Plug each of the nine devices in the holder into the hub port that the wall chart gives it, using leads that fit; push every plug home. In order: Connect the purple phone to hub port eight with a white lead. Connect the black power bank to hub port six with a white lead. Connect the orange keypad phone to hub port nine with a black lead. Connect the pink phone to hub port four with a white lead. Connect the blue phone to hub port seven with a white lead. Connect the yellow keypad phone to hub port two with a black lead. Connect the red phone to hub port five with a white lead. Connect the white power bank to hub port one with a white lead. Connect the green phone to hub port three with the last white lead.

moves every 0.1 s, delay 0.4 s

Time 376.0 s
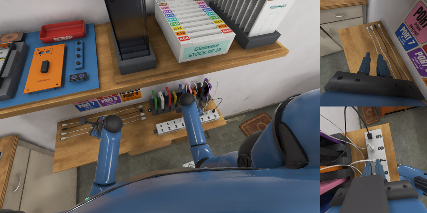C558 R563692355551585514527500404015e547652269 L414669319433572518526500597022e444652233

hold
L500500500
hold
hold
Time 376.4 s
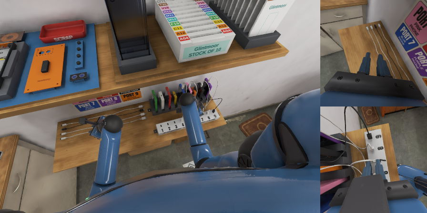C558 R563692355551585514527500404015e547652269 L414669320433572518526500597022e444652233

R500502500501500500500
R500505501501500499500
R500507500501500499500
R500507500
R501507500
R501507499
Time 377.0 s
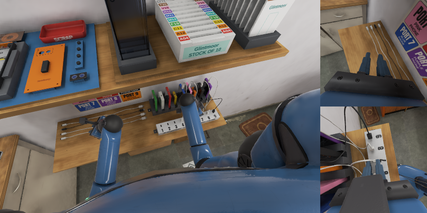C558 R563693355552584515527500404015e547652268 L414669320433572518526500597022e444652234

R501509500500499500500
R501512500
R502512501
R502513501
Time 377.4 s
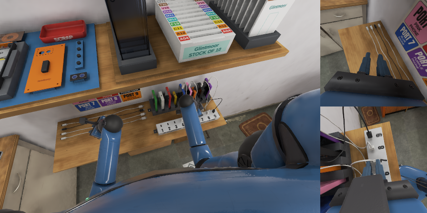C558 R564695356553584516527501404015e547652268 L414669320433572518526500597022e445652234

hold
hold
hold
R501505501
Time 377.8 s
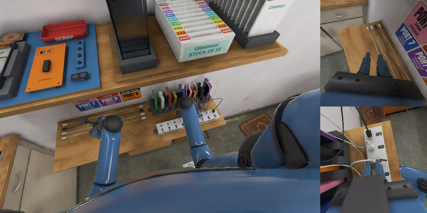C558 R564697356553583516527501404015e547652269 L414669320433572518526500597022e445652234

R501503500499500501511
R500501500
R500499500
hold
hold
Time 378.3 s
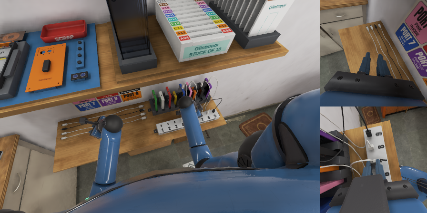C558 R564697356553583516527501404015e547652269 L414669320433572518526500597022e445652234

hold
R500499500
R498495500
R496490499
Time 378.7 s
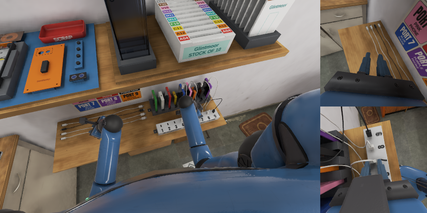C558 R563697355553584515527500404026e547652268 L414669320433572518526500597022e444652233

R493482497
R490473495 L498501500500499501500
R487466493500499500500 L494502501500497502500
R484462491499497499500 L492502502500495502500
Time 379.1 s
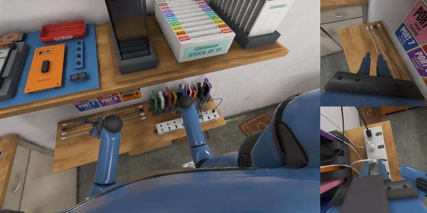C558 R563695355553584515527501404026e547652268 L414669320433572518526500597022e444652234

R482463487495486496500 L489502504500493503500
R483466484492473492500 L487503505500493504500
R486475484489467489500 L488503504500493504500
R489482485486466486500 L490502502500494503500
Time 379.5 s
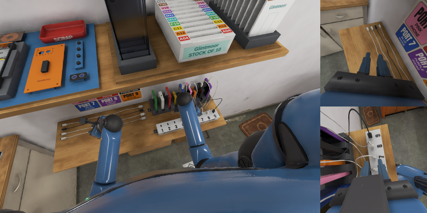C558 R558682353552584516528501404026e546652268 L412670320431571516523500597022e444652235

R491487486484467483500 L491502502500495503500
R492490486484468482500 L492502503500495503500
R492492488483469481500 L492502503500495503500
R492493490483470479500 L492502503500495503500
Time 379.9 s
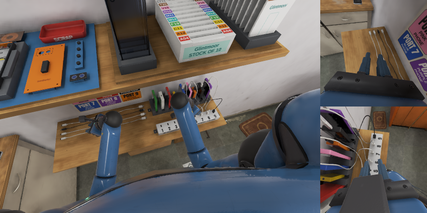C558 R551669346554579527563483424026e548652261 L407671322426567508512501599022e445652240

R492494490483472478500 L492502503500495502500
R492494491483473477500 L492502502500495502500
R491495492482473477500 L492502502500495503500
R490496492481474476500 L491502503500495503500
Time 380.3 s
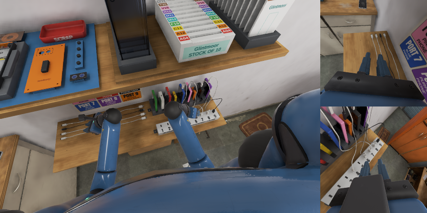C558 R547664340560571536580447470026e552652256 L403672323423563502504502600022e445651244

R489497493481475475500 L491502503500495503500
R488498494481476476500 L491502503500495503500
R487499495480476476500 L491502503500494503500
R486500495479476476500 L491502503500494503500
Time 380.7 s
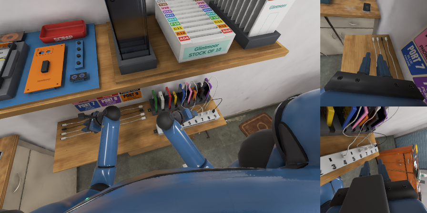C558 R543662336566559546558421520026e555651253 L399673324420560496496502600022e444650249

R485500495478476476500 L490503503500494503500
R485501495478477477500 L490503503500494503500
R485502495478477479500 L491502503500494503500
R485502495478478481500 L491502503500495503500
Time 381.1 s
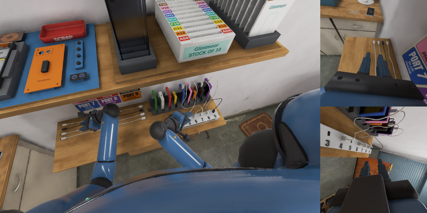C558 R537661334568549555511420559026e558651253 L395674326418556489487502599022e444649254

R488502496482481484500 L492502503500495503500
R490502497486484488500 L494502502500496502500
R493501498491488493500 L497501501500498501500
R496500499495492496500 L498500500
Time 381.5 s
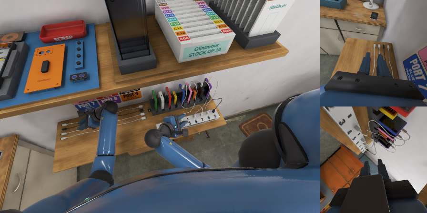C558 R530662331563547562462448577026e560651254 L391675327417552481478501598022e443648259

L499499500500499500500
hold
R500500500500500500500
hold
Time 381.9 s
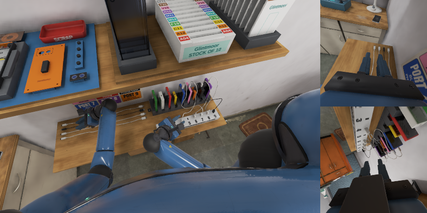C558 R526662330556549566439471573026e562651254 L388676328417550477473500596022e442647262

hold
L500500500 B503508500
B508521500
B513534500
B516544500
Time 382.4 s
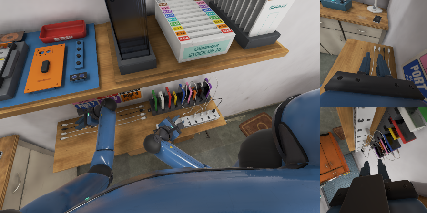C558 R526662330555550567437472573026e562651254 L388676328417550476472500596022e442647262

B519551500
B520552500
B518549501
B515542500
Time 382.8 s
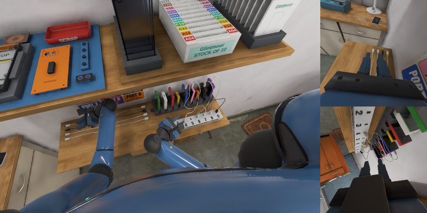C558 R525662330555550567437472573026e556651254 L387675328416549476473500596022e436647263

B511531500
B507517500
hold
hold
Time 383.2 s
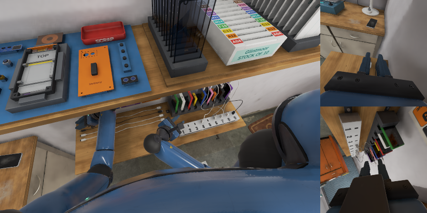C558 R527662330556549567437473573026e562651253 L389677328417550476472501596022e442647262

hold
hold
hold
hold
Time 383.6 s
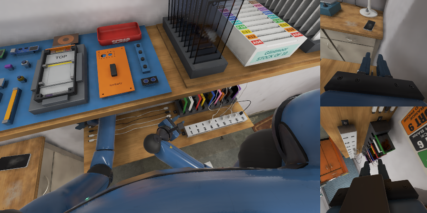C558 R526662330556549567437473573026e563651254 L389676328417550476472500596022e444647262

R497502503499501500503 L498502500500500500505
R498506508498503499500 L501503500
R497511515497505499500 L502505500
R495516521495508499500 L501508500
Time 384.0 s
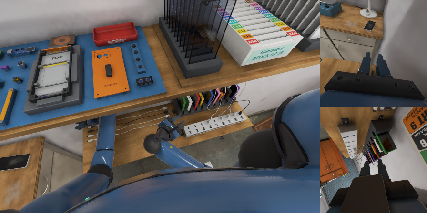C558 R526662330555550567437472573026e561651254 L388676328417550476472500596022e442647263

R490521529493510498500 L500511500
R486526535492512497500 L499515500
R485529538491514497500 L498517501
R485530538491514497500 L499517501
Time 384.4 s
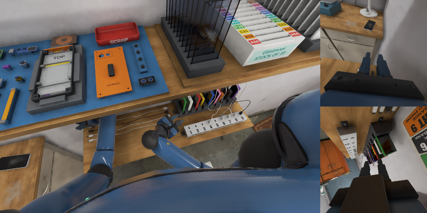C558 R524666335560551561441476577029e553652258 L388678328417550476473500596026e442647263

R487528533493511498500 L501516501
R490525527494509499500 L503515501
R492523521495507500500 L503514502
R492522516497505500500 L503515503
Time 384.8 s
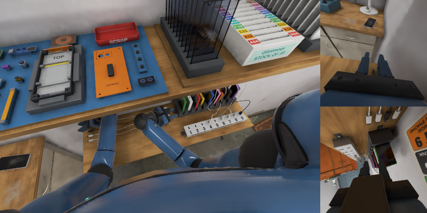C558 R519678351573555541458489590029e533649276 L388685328417550476472500596027e442646263

R492524511498503500500 L504517504
R493525507 L505519505
R495519504 L505515505
R497512501500500501500 L503509504
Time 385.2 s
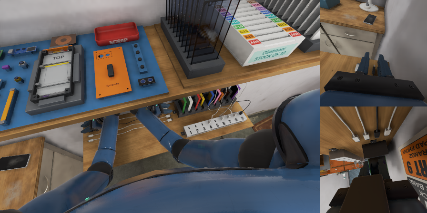C558 R515690363579556526470498595029e520642291 L389692329417550476472500596027e442645266

R499506500 L502504501
hold
hold
hold
